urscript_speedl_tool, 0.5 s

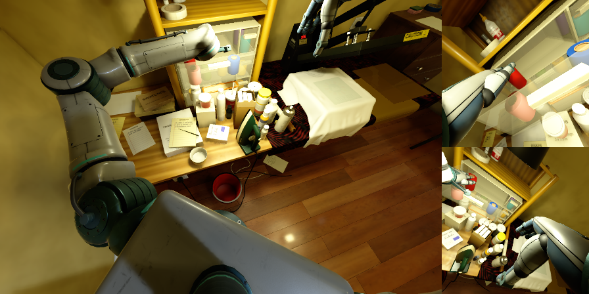R 236 196 443, 0 100 0, -6 0 100, 93, tips 15 -10 122, 21 103 119, 4 105 123, -13 105 119, -28 101 98. L -94 389 635, -10 97 22, 39 24 -89, 26, tips 56 -104 74, 27 -140 93, 5 -150 97, -17 -142 93, -39 -120 81. Camera 774, 0 87 50, 100 0 0

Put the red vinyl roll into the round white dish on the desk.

speedl(in_tool([0.000, 0.000, 0.000, 0.00, 0.00, 0.00]), a=5) # right
rq_move(0) # right
set_thumb([0.000, 0.000, 0.000]) # right
set_index([0.000, 0.000, 0.000]) # right
set_middle([0.000, 0.000, 0.000]) # right
set_ring([0.000, 0.000, 0.000]) # right
set_little([0.000, 0.000, 0.000]) # right
speedl(in_tool([0.024, -0.101, 0.052, -0.13, -0.05, -0.20]), a=5) # left
rq_move(182) # left
set_thumb([0.000, 0.000, 0.000]) # left
set_index([0.000, 0.000, 0.000]) # left
set_middle([0.000, 0.000, 0.000]) # left
set_ring([-0.001, -0.002, -0.002]) # left
set_little([0.000, 0.000, 0.000]) # left
